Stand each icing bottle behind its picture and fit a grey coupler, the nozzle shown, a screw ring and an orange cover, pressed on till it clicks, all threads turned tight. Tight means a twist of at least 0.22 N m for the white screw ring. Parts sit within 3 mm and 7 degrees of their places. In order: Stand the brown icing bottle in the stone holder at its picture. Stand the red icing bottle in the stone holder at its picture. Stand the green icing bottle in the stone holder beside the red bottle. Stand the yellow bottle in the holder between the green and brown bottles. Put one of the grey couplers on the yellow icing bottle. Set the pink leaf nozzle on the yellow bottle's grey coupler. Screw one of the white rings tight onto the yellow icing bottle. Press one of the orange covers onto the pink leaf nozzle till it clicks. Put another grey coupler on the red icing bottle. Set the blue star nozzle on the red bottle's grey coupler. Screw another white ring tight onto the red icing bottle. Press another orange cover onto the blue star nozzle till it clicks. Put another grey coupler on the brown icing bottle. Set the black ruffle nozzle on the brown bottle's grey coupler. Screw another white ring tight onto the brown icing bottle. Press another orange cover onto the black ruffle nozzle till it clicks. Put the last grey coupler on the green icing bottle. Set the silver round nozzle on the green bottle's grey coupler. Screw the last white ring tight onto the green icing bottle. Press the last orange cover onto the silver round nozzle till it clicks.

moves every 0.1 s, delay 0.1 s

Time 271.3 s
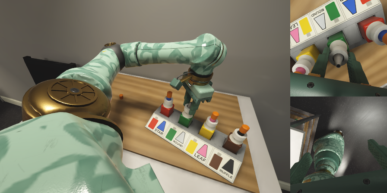C541 R600558189500600501524501403110e579518121 L540592335500600499498501600034e472553359 E563542

L500501502501557501500
L500501502501553500500
L500501502501534500500
hold
hold
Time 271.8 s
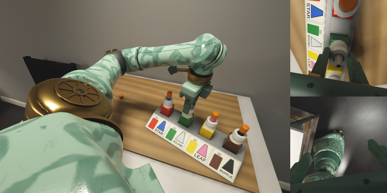C541 R600558189500600501524501403110e579518121 L540592335500600500572500570034e473557358 E563542

L500501501
L500501501501500500510
hold
L500501501500500500500
hold
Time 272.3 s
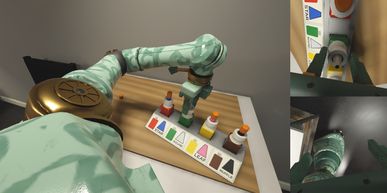C541 R600558189500600501524501403110e579518121 L540593335500600500572500570044e473557357 E563542

hold
hold
L500499500500477500500
L500499499500454500500
L499499499501446499500
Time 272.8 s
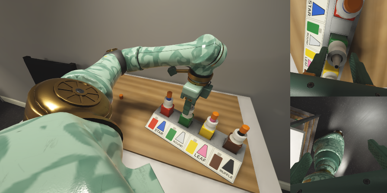C541 R600558189500600501524501403110e579518121 L540593335500600500545500589044e473555358 E563542

L499499500501445499500
L500499500500445499500
L500500500500446500500
L500500500500445500500
L499499500500445499500
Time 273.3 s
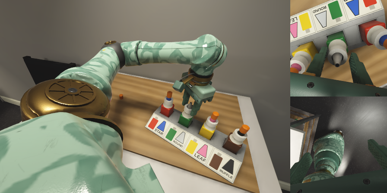C541 R600558189500600501524501403110e579518121 L540593335500600500448500585044e472550359 E563542

L499499500500445499500
L499500499500445500500
L500500499501446500500
L500499500501445500500
L500499500500445500500
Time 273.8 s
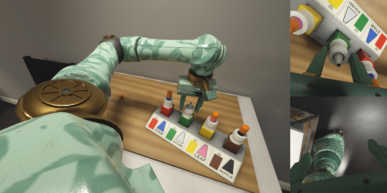C541 R600558189500600501524501403110e579518121 L540592335500600500400500499044e472546360 E563542

L500500500500445499500
L499500500500446499500
L499500499500445500500
L500499499500445500500
L500499500500445500500
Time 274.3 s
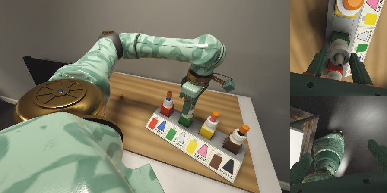C541 R600558189500600501524501403110e579518121 L540593335500600500449500414044e471542360 E563542

L499499500500445500500
L499500500501445500500
L500500500501445500500
L500499499500446499500
L500499499500445499500
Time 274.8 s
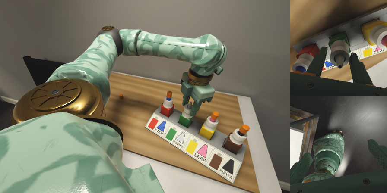C541 R600558189500600501524501403110e579518121 L540592335500600500547500412044e471539360 E563542

L500499500500445500500
L500500500500445500500
L499500500501446500500
L499499500501445499500
L500499499500449499500
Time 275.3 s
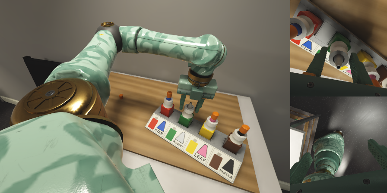C541 R600558189500600501524501403110e579518121 L540592335500600500600500495044e471537360 E563542

L500500499500468500500
L500500500500488500500
hold
hold
L499499499500501500483
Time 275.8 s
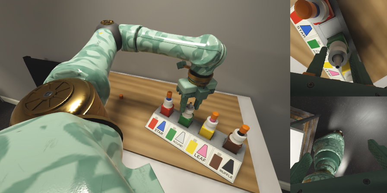C541 R600558189500600501524501403110e579518121 L540592335500600500597500524044e471536360 E563542

hold
L500500500
hold
L500500500500500500492
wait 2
L500500500500522500500
L500500500500544500500
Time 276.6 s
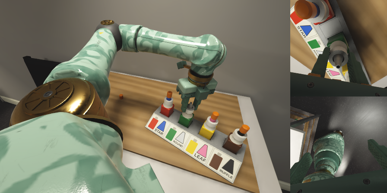C541 R600558189500600501524501403110e579518121 L540592335500600500599500511034e471536360 E563542

L499500500500553500500
L499500500500553500500
L499500500500553501500
L499500500500553501500
L499500500500554501500
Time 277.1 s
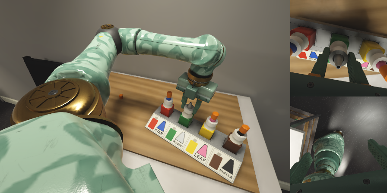C541 R600558189500600501524501403110e579518121 L540593335501600500564499423034e471539360 E563542

L499500500500554501500
L499500501501554501500
L499500501501553501500
L499500501501554501500
L499500501501554501500
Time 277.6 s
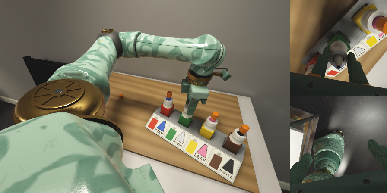C541 R600558189500600501524501403110e579518121 L540593335501600499469500405034e471543360 E563542

L499500501501553501500
L499500501501553501500
L499500501501553501500
L499500501500553501500
L499500501500554501500
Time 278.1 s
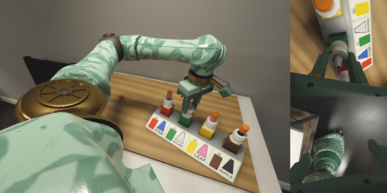C541 R600558189500600501524501403110e579518121 L540593335500600500403500474034e472546360 E563542

L499500501500553500500
L499500501500554500500
L499500501501554501500
L499500501501554501500
L499500501501553501500
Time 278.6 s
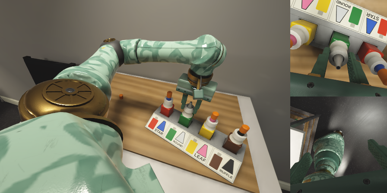C541 R600558189500600501524501403110e579518121 L540593335500600499426501568034e472550359 E563542

L499500501501553501500
L499500501501553501500
L499500501501553501500
L499500501501554501500
L500500501501554501500
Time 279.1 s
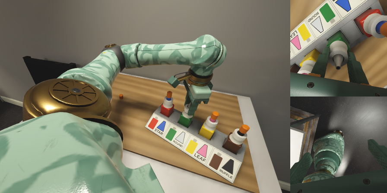C541 R600558189500600501524501403110e579518121 L540593335500600499517501599034e472554358 E563542

L500500501501554501500
L500500501500554500500
L500500501500550500500
L500500500501531500500
hold
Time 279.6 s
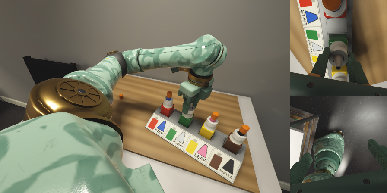C541 R600558189500600501524501403110e579518121 L540593335500600500586500551034e474559357 E563542

hold
hold
L499500501500500500510
hold
hold
L500499500
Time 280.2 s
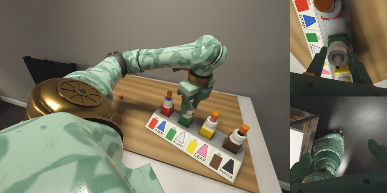C541 R600558189500600501524501403110e579518121 L540593335500600500587500550044e474559357 E563542

hold
hold
hold
L499500499500478500500
L499500499500456499500
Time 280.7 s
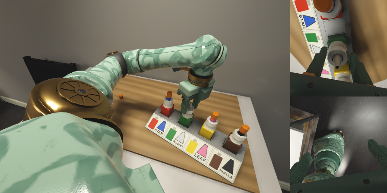C541 R600558189500600501524501403110e579518121 L540593335500600500580501560044e474558357 E563542

L500499500501447499500
L500499500501446500500
L500499500500446500500
L499500500500447499500
L499500500500447499500
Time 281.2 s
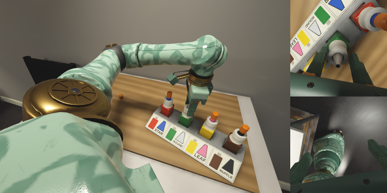C541 R600558189500600501524501403110e579518121 L540593335500600500493500600044e472552359 E563542

L500499500500447499500
L500499500500447500500
L499500500501447500500
L499500499501447500500
L500499499500447499500
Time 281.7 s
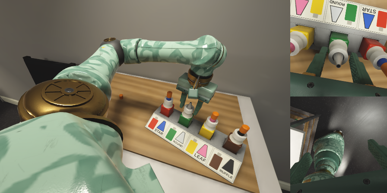C541 R600558189500600501524501403110e579518121 L540593335500600500412499548044e472548359 E563542

L500499500500447499500
L499500500500446500500
L499500500500447500500
L500499500500447500500
L500499500501447500500
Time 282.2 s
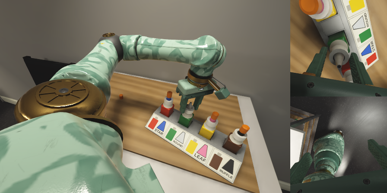C541 R600558189500600501524501403110e579518121 L540593335500600500412500453044e471544360 E563542

L500500499501446500500
L499500499500447499500
L499499500500447499500
L499499500500446500500
L500500500500447500500
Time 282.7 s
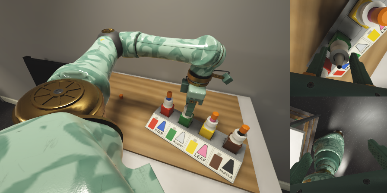C541 R600558189500600501524501403110e579518121 L540593335500600500492500400044e471541360 E563542

L500500500500447499500
L500499500500447499500
L499499499500446500500
L500499499500447500500
L500500500500447500500
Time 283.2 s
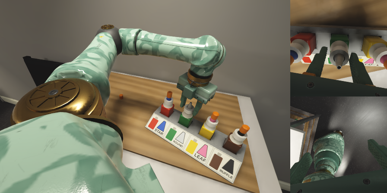C541 R600558189500600501524501403110e579518121 L540593335500600500579500439044e471538360 E563542

L500500500500446500500
L499499500501447500500
L499499500501451500500
L500500499500468499500
L500500499
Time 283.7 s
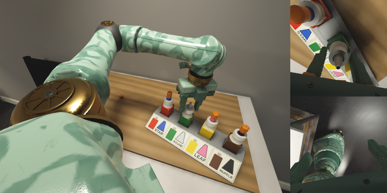C541 R600558189500600501524501403110e579518121 L540593335500600500598500521044e471536360 E563542

hold
hold
L500499500500500500483
hold
hold
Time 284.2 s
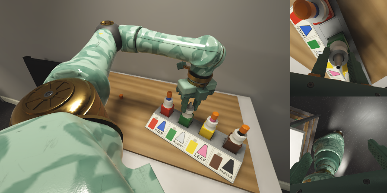C541 R600558189500600501524501403110e579518121 L540593335500600500597500523034e471536360 E563542

hold
L499500500500500500492
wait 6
L499500500500522500500
L499500500500545501500
L499500500500553501500
L499500500500553501500
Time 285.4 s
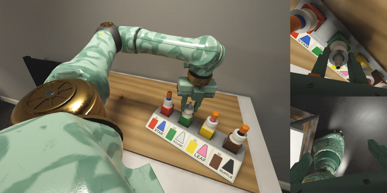C541 R600558189500600501524501403110e579518121 L540593335500600500596500471034e471538360 E563542

L499500500500553501500
L499500500500554501500
L499500500500554501500
L499500500500553501500
L498500500500554501500
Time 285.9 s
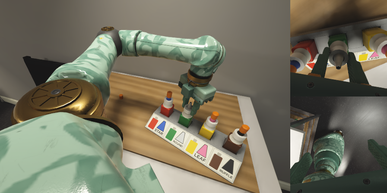C541 R600558189500600501524501403110e579518121 L540593335501600500528500404034e471541360 E563542

L498500501500554501500
L499500501500553501500
L499500501501553501500
L499500500501553500500
L499500500500553500500
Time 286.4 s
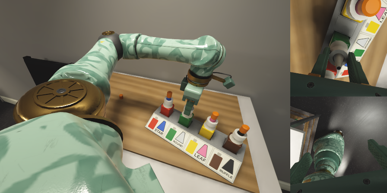C541 R600558189500600501524501403110e579518121 L540593335500600500434500424034e471544360 E563542

L499500501500554501500
L499501501500554501500
L499501500500553501500
L499501500500553501500
L499500500500553501500
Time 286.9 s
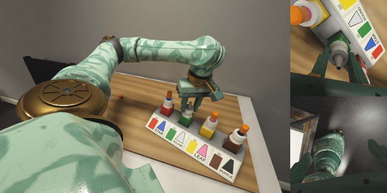C541 R600558189500600501524501403110e579518121 L540593335500600500401500514034e471548359 E563542

L499500500500553501500
L499500500500553501500
L499500501500553501500
L499500501501554501500
L499500501501554501500
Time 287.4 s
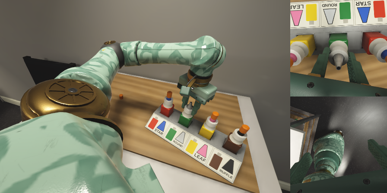C541 R600558189500600501524501403110e579518121 L540593335501600499458501591034e472552359 E563542

L499500501501554501500
L499500501501553501500
L499500501501553501500
L499500501501554501500
L499500501500553500500
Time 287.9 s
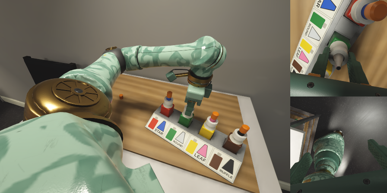C541 R600558189500600501524501403110e579518121 L540594335500600500554500584034e473556358 E563542

L500500500500550500500
L500500500501532500500
hold
L499500500500501500500
hold
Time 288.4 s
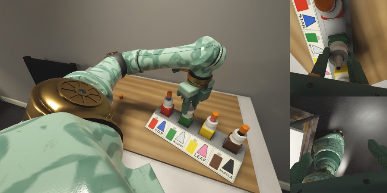C541 R600558189500600501524501403110e579518121 L540594335500600500587500550034e473559357 E563542

L500500500500500500510
hold
hold
L499499500
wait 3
L500500500500478500500
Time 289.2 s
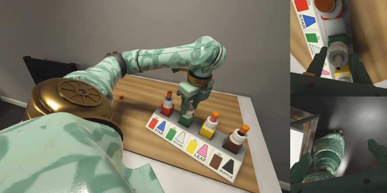C541 R600558189500600501524501403110e579518121 L539594335500600500587500550044e473559357 E563542

L500500500500456500500
L499500500501447500500
L499499500501446500500
L500499500500447499500
L500500500500447499500
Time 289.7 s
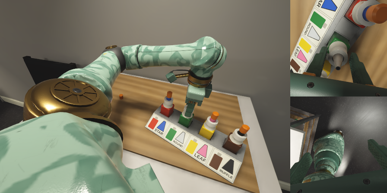C541 R600558189500600501524501403110e579518121 L540594335500600500513500599044e472553359 E563542

L499500499500447499500
L499499500500447500500
L500499500500447500500
L500500500501446500500
L500500500501447500500
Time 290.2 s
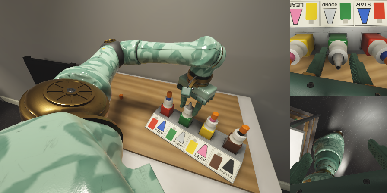C541 R600558189500600501524501403110e579518121 L540594335500600500423500564044e472549359 E563542

L499499499500447499500
L499499499500447499500
L499500500500447500500
L500500500500446500500
L500499500501446500500
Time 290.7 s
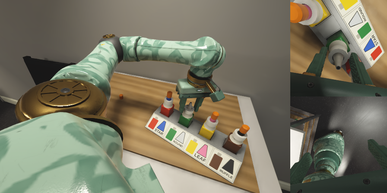C541 R600558189500600501524501403110e579518121 L539594335500600500405500470044e471545360 E563542

L500499500501447500500
L500499500500447499500
L499500500500447499500
L499500500500447500500
L500499499500447500500
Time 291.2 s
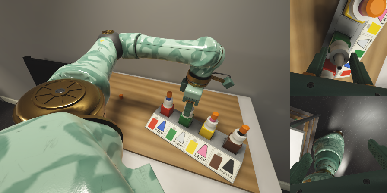C541 R600558189500600501524501403110e579518121 L539594335500600500473500404044e471542360 E563542

L500499499500447500500
L500500499500446500500
L499500500500446500500
L499499500501447499500
L500499500501447499500
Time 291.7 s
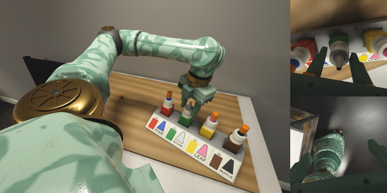C541 R600558189500600501524501403110e579518121 L539594335500600500566500425044e471539360 E563542

L500500500500447500500
L500500500500447500500
L500499500500447499500
L499499500500450499500
L499500499500468500500
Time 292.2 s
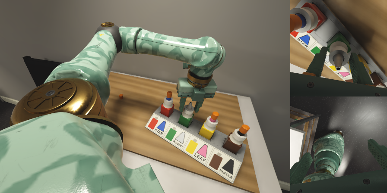C541 R600558189500600501524501403110e579518121 L539594335500600500599500513044e471537360 E563542

hold
L500500500
hold
L499499500500500500483
hold
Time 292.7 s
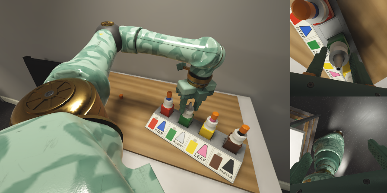C541 R600558189500600501524501403110e579518121 L540594335500600500597500523034e471537360 E563542

hold
hold
L500500500500500500492
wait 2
L499500500500522500500
L499500500500544500500
L499500500500553500500
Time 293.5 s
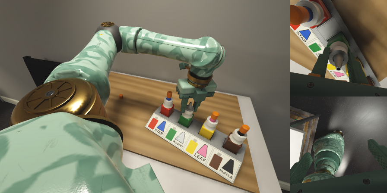C541 R600558189500600501524501403110e579518121 L539594335500600500600500491034e471538360 E563542

L499500500500553500500
L499500500500554501500
L499500500500553501500
L499500500500553501500
L499500501500553501500
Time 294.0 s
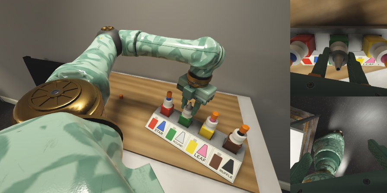C541 R600558189500600501524501403110e579518121 L540594335501600500547499412034e471541360 E563542

L499500501500554501500
L499500501501553501500
L499500501501553501500
L499500500501554501500
L499500500500554501500
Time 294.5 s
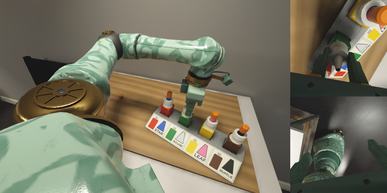C541 R600558189500600501524501403110e579518121 L540594335500600500451500413034e471544360 E563542

L499500500500553500500
L499500500500553500500
L499500500500553501500
L499500500500553501500
L499500500499553501500
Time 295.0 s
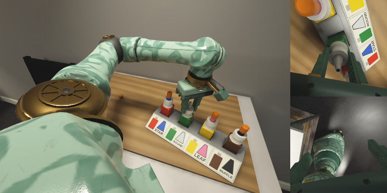C541 R600558189500600501524501403110e579518121 L540594335500600500400500493034e471547359 E563542

L499500500500553501500
L499500500500554501500
L499500500500554501500
L499500500500553501500
L499500501500553501500
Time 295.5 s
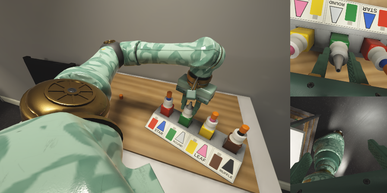C541 R600558189500600501524501403110e579518121 L540594335501600500440501580034e471551359 E563542

L498500501500553502500
L498500501501554502500
L499500501501553501500
L499500501501553501500
L499500501501554501500
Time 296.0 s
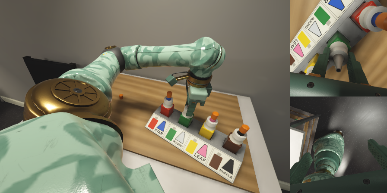C541 R600558189500600501524501403110e579518121 L540594335500600499535501594034e472555358 E563542

L499500501501553501500
L499500501501550501500
L499500501500532500500
hold
hold
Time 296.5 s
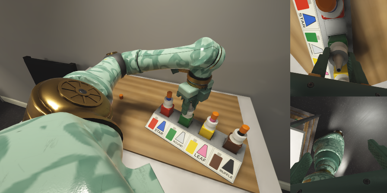C541 R600558189500600501524501403110e579518121 L539594335500600499586500551034e473559357 E563542

L500499500501500501500
hold
hold
L499499500500500500510
hold
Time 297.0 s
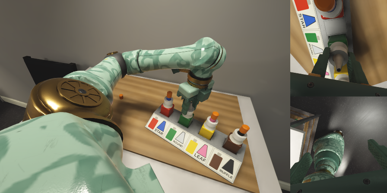C541 R600558189500600501524501403110e579518121 L540594335500600500586500551041e473559357 E563542

hold
L500500500
hold
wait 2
L499500500501478500500
L499500500501457499500
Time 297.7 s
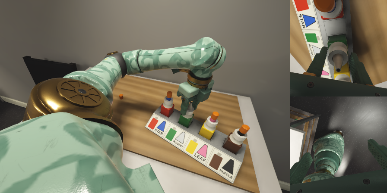C541 R600558189500600501524501403110e579518121 L539594335500600500579500561044e473558357 E563542

L500499500500448499500
L500499499500448499500
L499499500500448500500
L499500500500448500500
L500500499500448499500
